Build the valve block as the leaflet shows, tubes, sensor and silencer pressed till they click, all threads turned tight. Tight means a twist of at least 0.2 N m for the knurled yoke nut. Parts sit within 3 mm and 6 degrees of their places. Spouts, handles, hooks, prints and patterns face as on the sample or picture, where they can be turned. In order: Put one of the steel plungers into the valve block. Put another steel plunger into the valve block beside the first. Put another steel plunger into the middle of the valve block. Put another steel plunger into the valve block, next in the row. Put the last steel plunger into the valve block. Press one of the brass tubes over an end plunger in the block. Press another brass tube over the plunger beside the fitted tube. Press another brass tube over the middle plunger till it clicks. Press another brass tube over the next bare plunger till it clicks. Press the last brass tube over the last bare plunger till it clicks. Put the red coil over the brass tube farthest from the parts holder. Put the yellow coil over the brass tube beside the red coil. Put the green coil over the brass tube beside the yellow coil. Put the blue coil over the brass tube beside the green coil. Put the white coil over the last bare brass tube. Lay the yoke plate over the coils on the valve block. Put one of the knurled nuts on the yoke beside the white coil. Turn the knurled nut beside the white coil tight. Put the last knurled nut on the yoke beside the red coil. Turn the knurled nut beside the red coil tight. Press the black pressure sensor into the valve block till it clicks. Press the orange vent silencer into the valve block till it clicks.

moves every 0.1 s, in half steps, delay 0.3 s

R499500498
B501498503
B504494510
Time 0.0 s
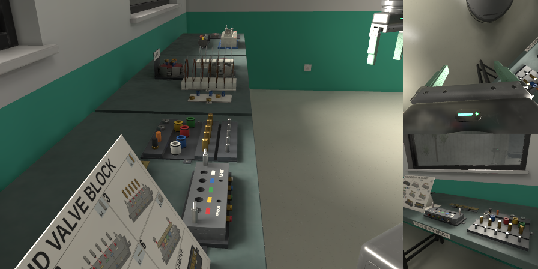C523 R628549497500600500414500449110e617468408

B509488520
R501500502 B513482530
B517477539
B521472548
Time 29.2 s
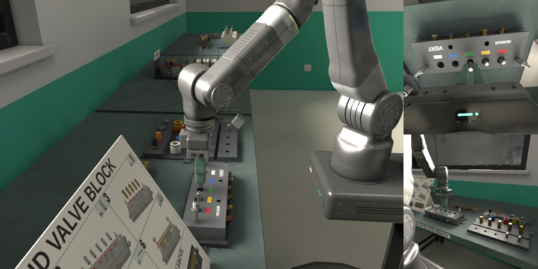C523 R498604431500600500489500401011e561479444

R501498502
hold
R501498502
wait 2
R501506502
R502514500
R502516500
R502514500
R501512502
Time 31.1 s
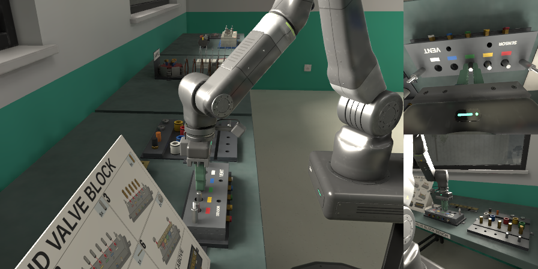C523 R497609431500600500489500401011e558481443

hold
R500498502
hold
hold
hold
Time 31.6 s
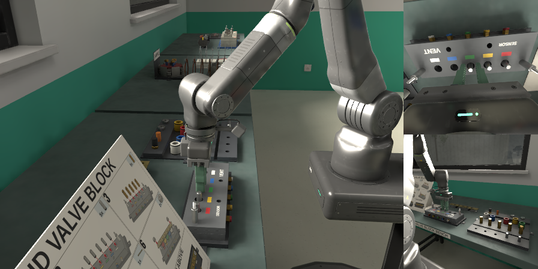C523 R498609431500600500489500401024e558481443

R502484500
R503468503
R503442505
R505426514
R513442550
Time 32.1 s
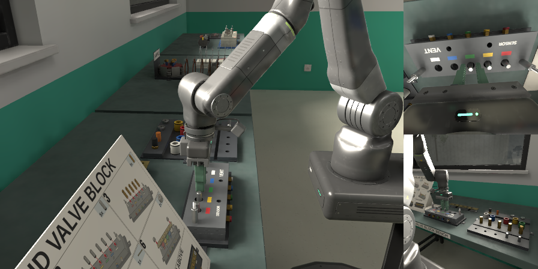C523 R497608431500600500489500401024e558481443

R522470588
R526490605
R528500607
R526506607
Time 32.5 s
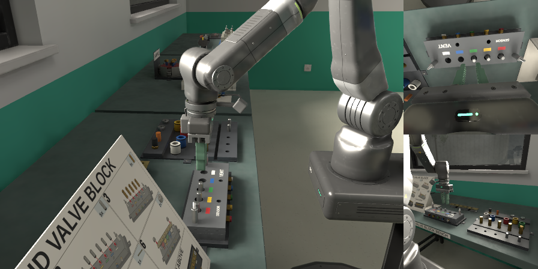C523 R499596436500600500489500401024e567475449

R526508607
R526510605
R526512605
R526514607
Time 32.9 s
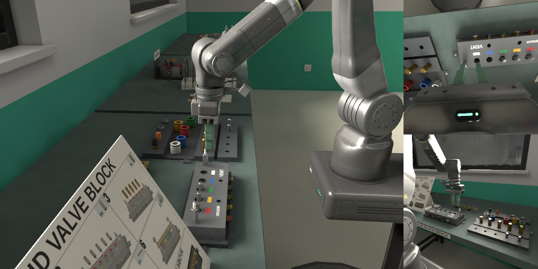C523 R504595457500600500489500401024e571472459

R526514607
R526516605
R526516605
R524516607
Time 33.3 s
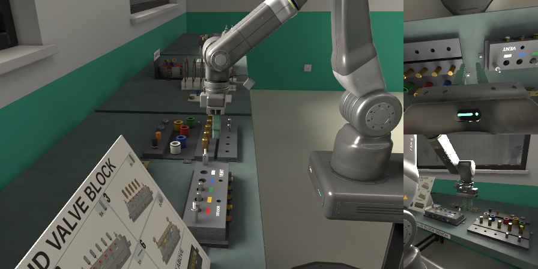C523 R510598483500600499489499401024e572472467

R524516607
R526516605
R527516603
R522518598
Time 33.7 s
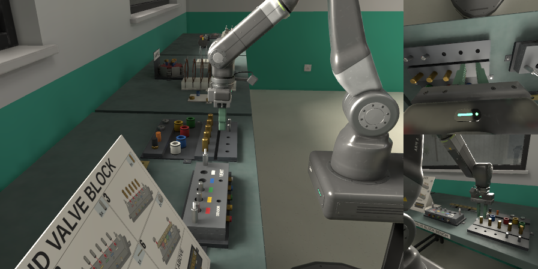C523 R515601506500600499489499401024e569473477

R519518585
R515518559
R509516533
R503508513
